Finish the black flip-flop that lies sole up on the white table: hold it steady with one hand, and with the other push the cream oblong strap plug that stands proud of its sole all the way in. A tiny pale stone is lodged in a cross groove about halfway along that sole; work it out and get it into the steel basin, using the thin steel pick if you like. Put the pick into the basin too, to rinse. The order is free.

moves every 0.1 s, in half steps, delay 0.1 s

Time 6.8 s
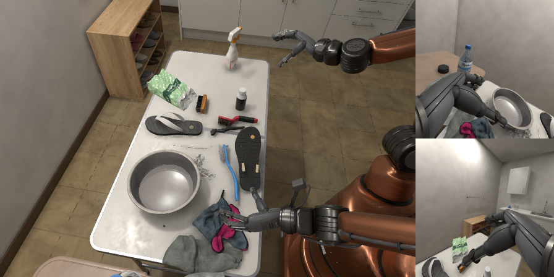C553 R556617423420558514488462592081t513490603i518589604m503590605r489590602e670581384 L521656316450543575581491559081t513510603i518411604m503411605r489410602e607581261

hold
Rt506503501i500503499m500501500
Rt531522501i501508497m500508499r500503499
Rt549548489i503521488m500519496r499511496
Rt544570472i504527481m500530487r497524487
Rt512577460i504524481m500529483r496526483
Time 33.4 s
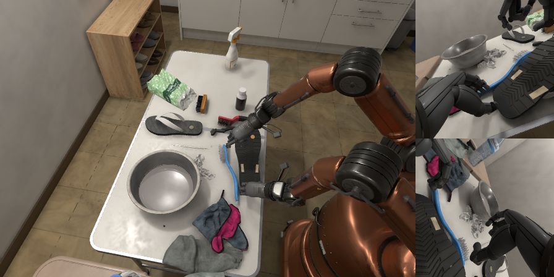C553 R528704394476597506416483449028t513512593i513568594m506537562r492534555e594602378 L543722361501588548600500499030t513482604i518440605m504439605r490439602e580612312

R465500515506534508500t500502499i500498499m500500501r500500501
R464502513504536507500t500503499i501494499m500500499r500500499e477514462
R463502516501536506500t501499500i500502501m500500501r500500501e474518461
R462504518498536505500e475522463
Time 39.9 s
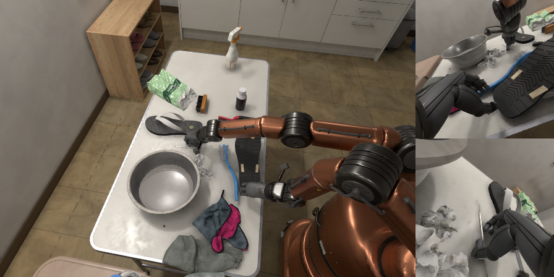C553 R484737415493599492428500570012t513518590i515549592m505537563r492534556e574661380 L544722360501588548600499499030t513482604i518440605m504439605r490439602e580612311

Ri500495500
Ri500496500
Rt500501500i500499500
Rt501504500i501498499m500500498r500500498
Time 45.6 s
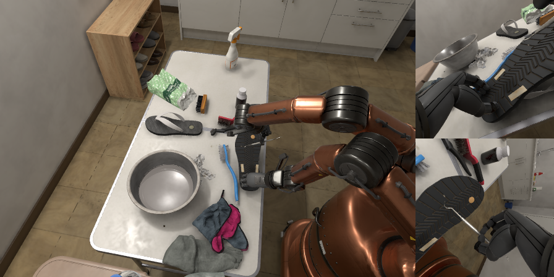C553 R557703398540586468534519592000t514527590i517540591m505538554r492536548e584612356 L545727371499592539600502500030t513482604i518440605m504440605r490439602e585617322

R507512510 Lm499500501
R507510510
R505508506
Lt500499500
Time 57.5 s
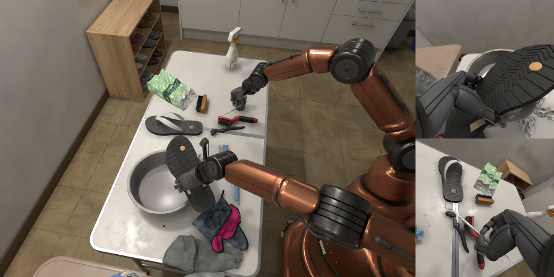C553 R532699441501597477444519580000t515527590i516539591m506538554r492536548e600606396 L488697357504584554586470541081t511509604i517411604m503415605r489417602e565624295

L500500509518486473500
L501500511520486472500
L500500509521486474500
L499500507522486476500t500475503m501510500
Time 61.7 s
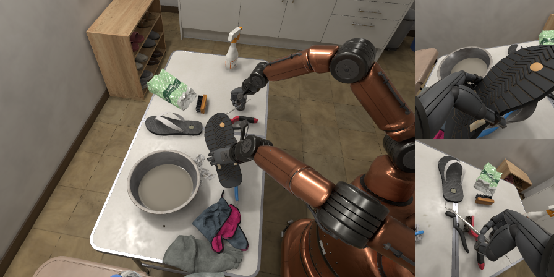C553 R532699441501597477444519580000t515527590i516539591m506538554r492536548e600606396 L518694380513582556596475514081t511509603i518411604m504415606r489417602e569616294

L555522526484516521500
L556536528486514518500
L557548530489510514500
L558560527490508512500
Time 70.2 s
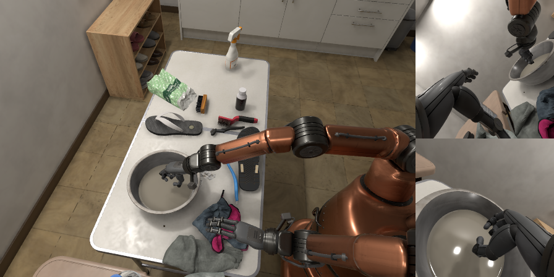C553 R468716359476594477411488543011t514523591i514556592m506537562r492534555e572641359 L516686306445582515579557478081t513531589i517390589m504390591r489389588e583595265

R562446512500508500500t499478513i499524512
R579456517500510500500t500479509
R591462518500512500500
R594464519499512498500i501503499
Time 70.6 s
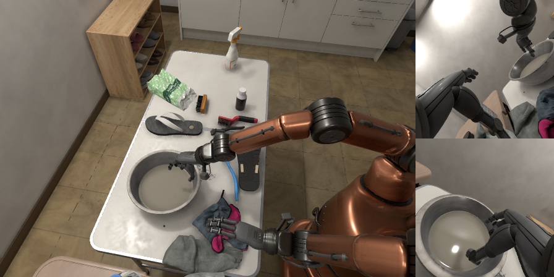C553 R480702362474594478413487547052t513497604i512586605m506537562r492534555e579620355 L516686306445582515579557479081t513531589i517390589m504390591r489389588e583595265

R590466516499510498500
R581472516499510498500
R562480512499508498500
R539486508
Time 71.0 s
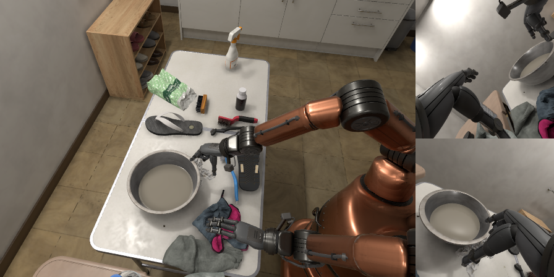C553 R497695365473594480416487553059t513490603i513586605m506537562r492534555e590604351 L516686306445582515579557478081t513531589i517390589m504390591r489389588e583595265

R520492504502502499500
hold
hold
hold
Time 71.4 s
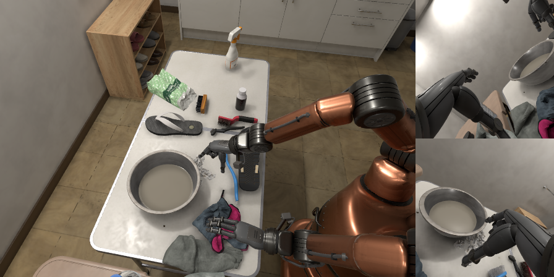C553 R505692367472594481418487556059t513490603i513585605m506537562r492534555e593600350 L516686306445582515579557478081t513531589i517390589m504390591r489389588e583595265

hold
R500500500
hold
hold
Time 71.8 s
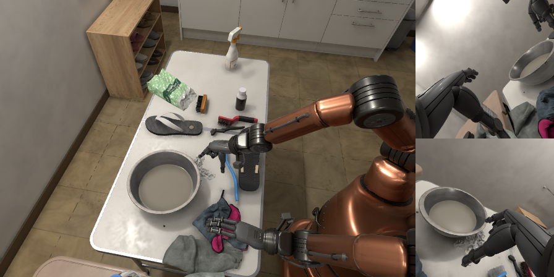C553 R505692367473594481418487556059t513490603i513585605m506537562r492534555e593601350 L516686306445582515579557478081t513531589i517390589m504390591r489389588e583595265

hold
hold
hold
hold
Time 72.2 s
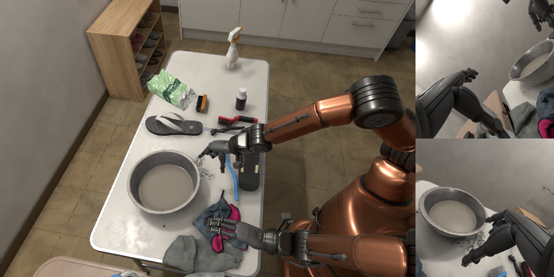C553 R505693367473594481418487556059t513490603i513585605m506537562r492534555e593601350 L516686306445582515579557478081t513531589i517390589m504390591r489389588e583595265

done
